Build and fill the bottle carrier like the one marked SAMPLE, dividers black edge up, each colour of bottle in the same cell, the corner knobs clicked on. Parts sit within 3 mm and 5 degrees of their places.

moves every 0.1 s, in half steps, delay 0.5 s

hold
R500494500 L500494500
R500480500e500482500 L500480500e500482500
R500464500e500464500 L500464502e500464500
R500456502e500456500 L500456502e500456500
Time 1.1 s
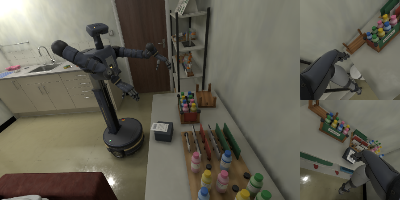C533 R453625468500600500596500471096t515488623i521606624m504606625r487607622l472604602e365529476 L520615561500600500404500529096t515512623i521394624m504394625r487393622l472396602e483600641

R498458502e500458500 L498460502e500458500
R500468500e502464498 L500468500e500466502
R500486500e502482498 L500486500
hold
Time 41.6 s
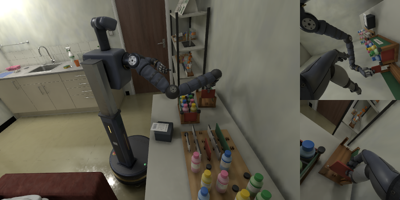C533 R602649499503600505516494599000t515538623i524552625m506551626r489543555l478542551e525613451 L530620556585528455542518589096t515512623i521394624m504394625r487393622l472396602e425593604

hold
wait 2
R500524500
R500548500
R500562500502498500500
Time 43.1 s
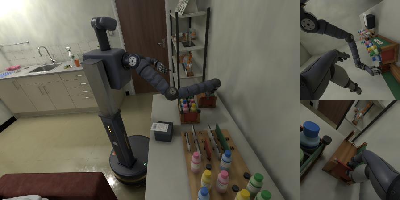C533 R602666499503600506515493599000t515538623i523552625m506551626r489543555l478542551e524618455 L530620556585528455542518589096t515512623i521394624m504394625r487393622l472396602e425593604

Rt502525488i497488494m498484490
Rt499500500i500499500m500499500
Rt500499500i500502500m500501500
Rt500498500i500503500m500503500
Rt500498499i500504499m500504499
Rt500493500i500508500m500511499r500499502l500499501
Rt500487500i501513500m499515499r500498506l501497503
Rt500491501r500499504l501498506
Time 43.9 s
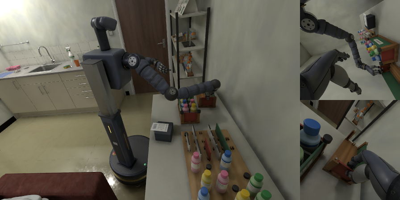C533 R602666499503600506515493599001t515536623i523553625m507552626r489543555l478542551e524618455 L530620557585528455542518589096t515512623i521394624m504394625r487393622l472396602e425593604

Rm500506500r501497505l501499504
Rr500499505l500500502
R500482500l500500502
R500454498r500501504
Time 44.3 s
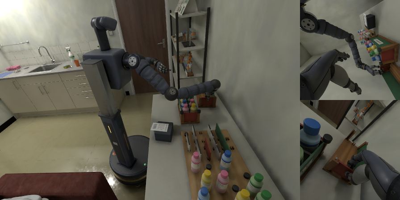C533 R602667499503600506515494599017t515530623i523561625m506562625r490542557l478541552e524618455 L530620556585528455542518589096t515512623i521394624m504394625r487393622l472396602e425593604

R496434479500506500500r500500502
R487430447500518500500r500500501l501500502
R483440416500530502500e459490448
R480456401500536502500
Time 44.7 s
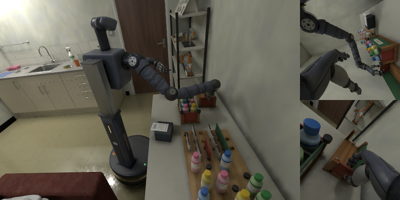C533 R602666499503600506515493599028t515525624i524568625m506568625r490539563l478540556e524618455 L530620557585528455542518589096t515512623i521394624m504394625r487393622l472396602e425593604

R478468398500536502500
R476478398499538504500l500499501
R474486398499538504500
R472492397498538502500
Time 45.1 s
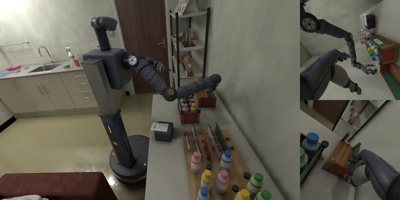C533 R600653491504600506524494597028t515525624i524568625m506568625r490540566l478540558e521616449 L530620557585528455542519589096t515512623i521394624m504394625r487393622l472396602e425593604

R470496397498538502500
R470498399498538502500
R468502400500538502500
R466504400500538502500
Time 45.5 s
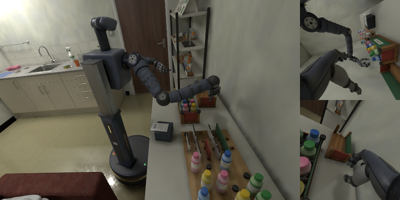C533 R595646465503600505554494584028t515525624i524568625m506568625r490540566l479539560e507616438 L530620557585528455542518589096t515512623i521394624m504394625r487393622l472396602e425593604

R464506400497538504500
R461510401497538504500
R459514401500538502500
R459516403500538502500
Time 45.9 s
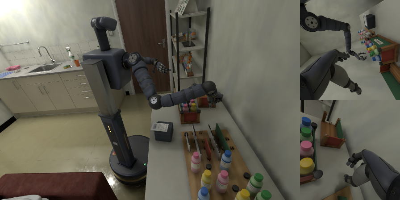C533 R588645443503600503576495565028t515525624i524568625m506568625r490540566l478539560e495617433 L530620556585528455542518589096t515512623i521394624m504394625r487393622l472396602e425593604

R457518403498538502500
R455522404498538502500
R454528406498538502500
R454534408498536502500
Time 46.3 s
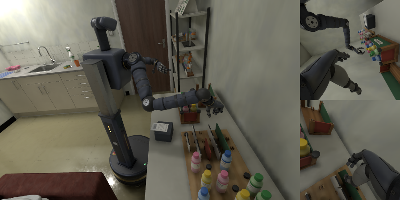C533 R580647420502600502592497540028t515525624i524568625m506568625r490540566l478539560e485617430 L530620556585528455542518589096t515512623i521394624m504394625r487393622l472396602e425593604

R460538421498532502500
R468542443500524502500
R482532468500512502500
R492514488498504500500
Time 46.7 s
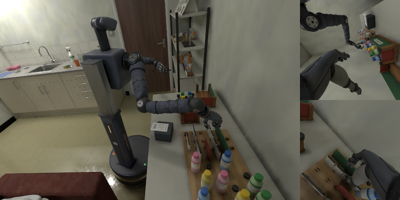C533 R572652401501600501599499515028t515525624i524568625m506568625r490540566l478539560e479617429 L530620556585528455542518589096t515512623i521394624m504394625r487393622l472396602e425593604

R500502500
hold
hold
R498516498t500504500i500497500m500495500
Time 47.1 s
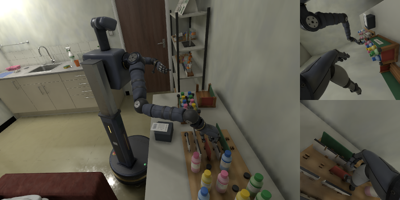C533 R564660386500600501600500494028t515525624i524568625m506568625r490540566l478539560e475618429 L530620556585528455542518589096t515512623i521394624m504394625r487393622l472396602e425593604

R498534498500502502500
R498538500
R500532500t500503500i500497500m500495500
R500518500t500503500i500497500m500495500
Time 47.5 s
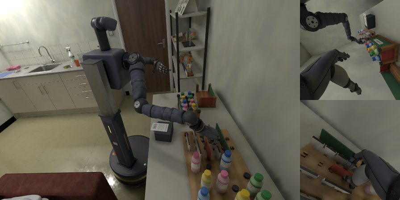C533 R563661385500600500600500493028t515525624i524568625m506568625r490540566l478539560e475618430 L530620557585528455542518589096t515512623i521394624m504394625r487393622l472396602e425593604

Ri500497500m500495500
Rt500503500i500497500m500495500
Rt500503500i500497500m500495500
Rt500503500i500497500m500495500
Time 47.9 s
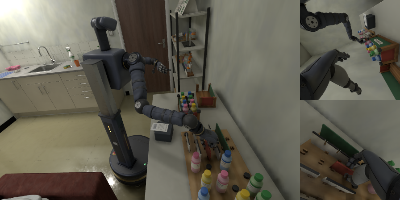C533 R563668385499600500600501492020t515529624i524565625m506563625r490540566l478539560e476620431 L530620556585528455542518589096t515512623i521394624m504394625r487393622l472396602e425593604

Rt500503500i500496500m500495500
Rt500503500m500495500
Rt500504500i500496500m500497500
Rt500499500i500496500m500500499
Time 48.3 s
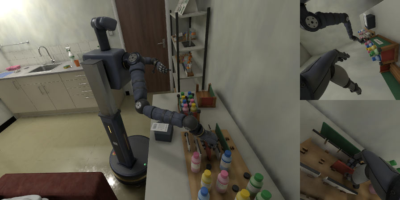C533 R563669385499600500600501493013t515532624i524561625m506557625r490540566l478539560e476621432 L530620557585528455542518589096t515512623i521394624m504394625r487393622l472396602e425593604

Ri500496500m500500499
R500496500i500496500
R500470502t500501500i500498500
R503440507t502522492i498492496m499490495r500501499l501501499
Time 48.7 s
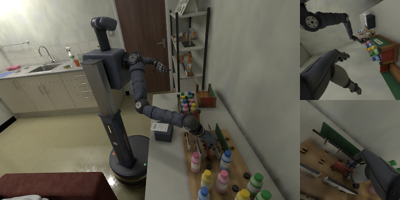C533 R563669385499600500600501493005t515534624i524557625m507552626r490540566l478539560e476621431 L530620556585528455542518589096t515512623i521394624m504394625r487393622l472396602e425593604

R510418522500498498500t505540480i495484491m498481489r500500497l501500497
R519410542t508548467i494478486m497476483l501500497
R529420564502496500500t507541470i494480488m497480485r500500497l501500497e511496498
R538436580502494500500t499490506i498503503m501508505r500500503l500500502e526514511
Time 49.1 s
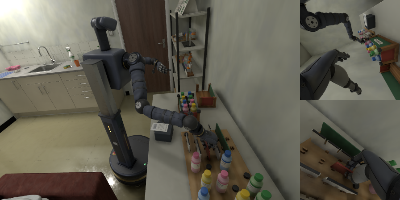C533 R563666385499600500600501493004t515533624i524552625m507553625r490540566l478539560e475620431 L530620556585528455542518589096t515512623i521394624m504394625r487393622l472396602e425593604

R544456590500492500500t499484509e528514511
R543470596500490500500t500486509r500500503e527510509
R542482601502488500500t501502500i498494497m500502503r500501499l500501500
R540488601500486500500t501498501i498495497m501504503r500500497l501500497
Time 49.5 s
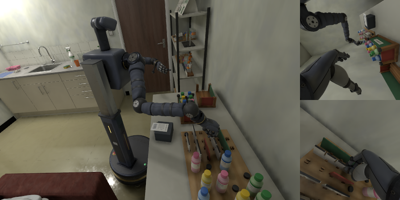C533 R567648394500600500600500494000t516558615i523546621m505538616r490540563l479539557e475617429 L530620556585528455542518589096t515512623i521394624m504394625r487393622l472396602e425593604

R540494603500484500500t499489503i500499500m500508504r500500497l501501497
R542496603502484500500r500500497
R540496603502482500500t498488503m500509504r500500497l500500498
R538496605500480498500t498489503i501500500l500500498
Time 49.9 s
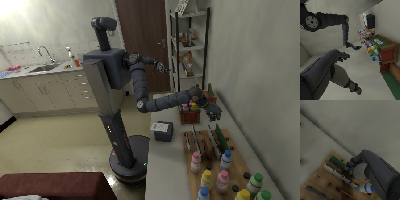C533 R575641412500600500600500500000t516556619i524551626m505541620r490540566l479539559e479619431 L530620557585528455542518589096t515512623i521394624m504394625r487393622l472396602e425593604

R536496604500480498500t497489503r500501498
R534496604502478500500
R533494606502476500500m500510505
R531496605502474498500t496489503i501502501m499510505
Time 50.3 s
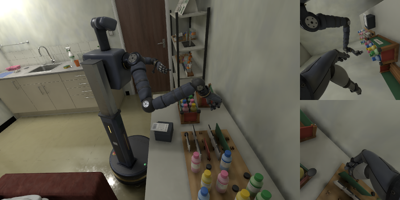C533 R584640435500600500599500512000t516555618i525551626m505541619r490540562l479540556e486621433 L530620556585528455542518589096t515512623i521394624m504394625r487393622l472396602e425593604

R531496605502474498500
R529496605500472498500t496489503i501502501
R527496607500470498500
R527496607502470498500m499511506
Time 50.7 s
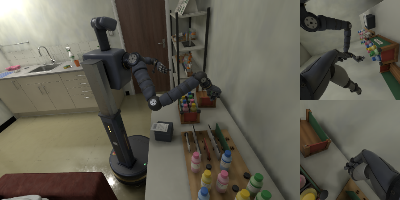C533 R592639458500600500596500528000t516554617i526549625m505540619r490541560l479540555e496621437 L530620557585528455542518589096t515512623i521394624m504394625r487393622l472396602e425593604

R525496606502468498500t496490503i501502501
R523498608502466498500m498511507
R523498608502466498500t495490503
R522500610500464498500i502503501
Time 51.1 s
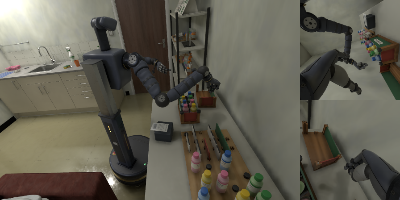C533 R600638485501600501586499550000t516553617i526550626m505540618r490541560l479540554e511619443 L530620556585528455542518589096t515512623i521394624m504394625r487393622l472396602e425593604

R518500609500462498500t495490503
R517502607502462498500t495490502
R516504603502462498500
R515504596502462498500
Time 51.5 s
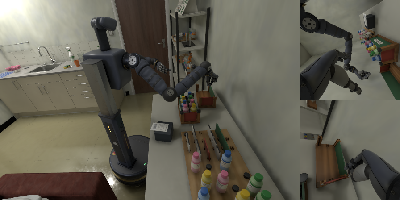C533 R604638506501600502573498568000t516552616i526550626m505540617r490541560l479540554e521616449 L530620556585528455542518589096t515512623i521394624m504394625r487393622l472396602e425593604

R514506590504464499500
R513510584504466499500
R509514571502470498500i499500500
R506520558502476498500t497498501i498499500
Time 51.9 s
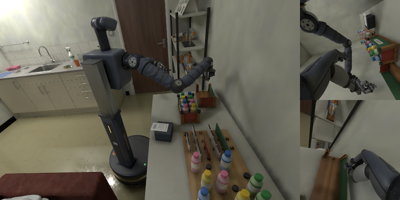C533 R609639532501600502548498588000t516551616i528552626m505541619r490541560l479540554e537606462 L530620557585528455542518589096t515512623i521394624m504394625r487393622l472396602e425593604

R501518539502486500500t499511496i496493497m499494496r500500501l500500501
R499508516500494500500t502529485i493482492m498484490r500501500l500501500
R500500502t505540472i492477487m498478484r500501498l500501499
Rt504532479i497486492m498481487l500501498
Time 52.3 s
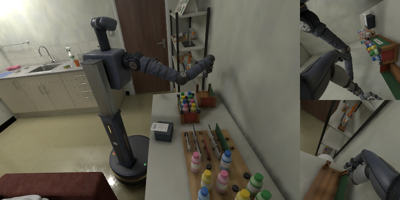C533 R612641550501600503524497597000t512543618i528553626m503551625r490541560l479540554e545602478 L530620557585528455542518589096t515512623i521394624m504394625r487393622l472396602e425593604

Rt504525483i502492495m492483489
R499492482500502500500t503517488i502499499m494485490
R500484455t501497497i505511504m494499496r500500502l500500502
R502476425500504500500t501477502i508529508m495513500r500500504l501497504
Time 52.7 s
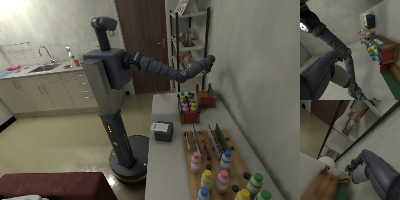C533 R612643555501600503517497598000t510548617i519542623m509552625r490542560l478541555e546604485 L530620557585528455542518589096t515512623i521394624m504394625r487393622l472396602e425593604

R501472405502506500500t499472504m494518502r500499504
R499468396500508500500i502520503l500499503
R496472400500510500500t500489502m499508501r499500502l500500502
R494476401500510502500t502497502i498502499m500501500r499500502
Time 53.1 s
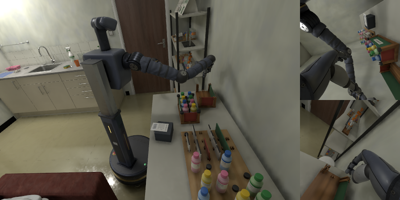C533 R612642550501600503518497598000t511549616i521540621m510554625r490542559l478541553e546602480 L530620557585528455542519589096t515512623i521394624m504394625r487393622l472396602e425593604

R491480397498512502500t502500502i498501499m501499499l500500502
R489482394498514502500t502501502r500500502
R487486394498514502500t502502502i499500499m501499499
R486490392498516502500m501499500r500499501
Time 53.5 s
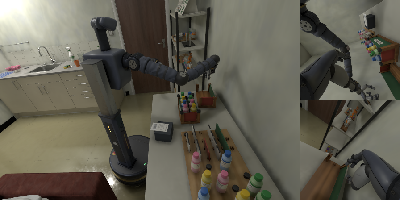C533 R612635529502600504524495597031t510523620i527568627m504572627r490541563l479539558e541599464 L530620556585528455542518589096t515512623i521394624m504394625r487393622l472396602e425593604

R483494393498518502500m501499500r500499501
R479496394500518502500t501501501
R477498396500520502500e460516466
R475502396497522504500e458512466
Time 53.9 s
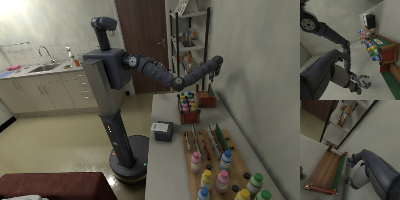C533 R610631506502600504533496594031t512523622i525569626m505570626r490541565l478539560e534604455 L530620557585528455542518589096t515512623i521394624m504394625r487393622l472396602e425593604

R472504397498522502500t501501501m501499500
R470508399498524502500
R468510398498526502500
R465512402500526502500i499500499
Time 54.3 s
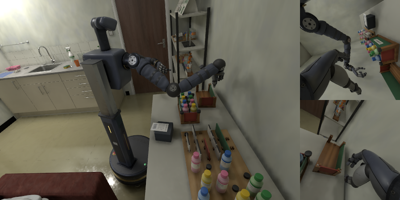C533 R607629483502600504546496588029t514525623i524568626m506569626r490540566l478539560e525609447 L530620557585528455542518589096t515512623i521394624m504394625r487393622l472396602e425593604

R465514402500528502500
R463516404498530502500
R461520405498530502500
R457522404498530502500
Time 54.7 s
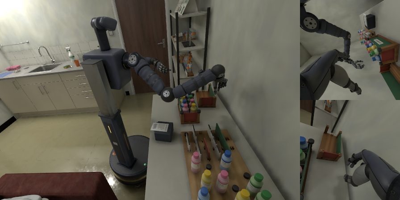C533 R600630460502600502562497578028t514525624i524568626m507569626r490540566l478539560e515613441 L530620556585528455542518589096t515512623i521394624m504394625r487393622l472396602e425593604

R456524406500532500500
R456526410500534500500
R453530412498534502500
R451532412498534502500
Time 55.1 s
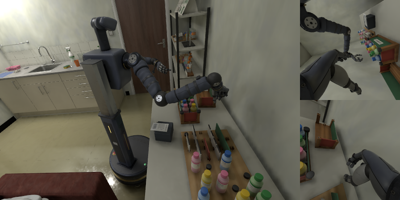C533 R592634439501600502578498563028t514526624i523568625m507569626r490540566l478539560e504616436 L530620556585528455542518589096t515512623i521394624m504394625r487393622l472396602e425593604

R449534413500536502500
R449538415498536502500
R448540419498536502500
R447544423498536500500
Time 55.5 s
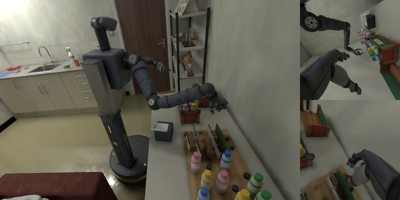C533 R584639421501600502590498544028t514526624i523568625m507569626r490540566l478539560e496618434 L530620556585528455542518589096t515512623i521394624m504394625r487393622l472396602e425593604

R449550425498534500500
R458552441500528502500
R472548462500520502500
R485532481498510500500
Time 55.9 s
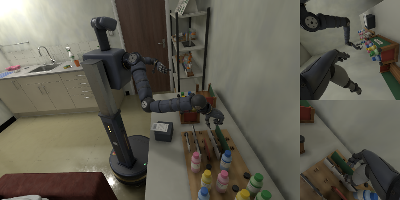C533 R571648399500600501599500515028t514526624i523568625m507569626r490540566l478539560e484621433 L530620556585528455542518589096t515512623i521394624m504394625r487393622l472396602e425593604

R495512493498504500500
R500500500
hold
Rt501502500m500498500
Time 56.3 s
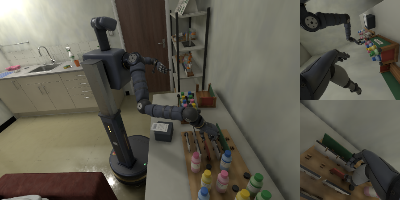C533 R562659386500600501600500493028t514526624i523568625m507569626r490540566l478539560e478624434 L530620556585528455542518589096t515512623i521394624m504394625r487393622l472396602e425593604

R500512500500498500500t501505500i500496501m500494500
R498530500
R498538500500498498500t500505500i500496500m500494500
R498534500t500504500i500493500m500494500
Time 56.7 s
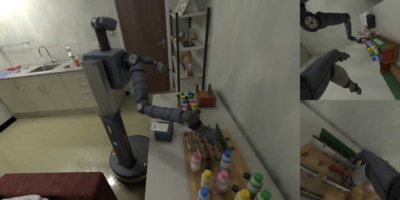C533 R562661385500600500600500491028t514526624i523568625m507569626r490540566l478539560e478624435 L530620557585528455542518589096t515512623i521394624m504394625r487393622l472396602e425593604

R498522500t500504500i500493500m500494500
R500510500t500504500i500494500m500494500
Rt500504500i500493499m500494499
Rt500504500i500493499m500499499
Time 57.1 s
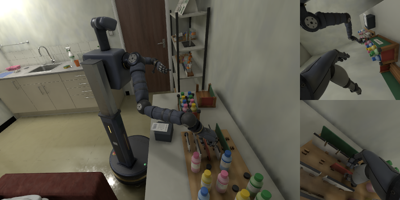C533 R561666385500600500600500493018t515530624i523565626m507563626r490540566l478539560e478626436 L530620557585528455542518589096t515512623i521394624m504394625r487393622l472396602e425593604

Rt500504500i500494500
Rt499505500i500500499
Rt500503499i499498499m500499500
R496500499t502523490i497486494m499489495r500500498l501501498
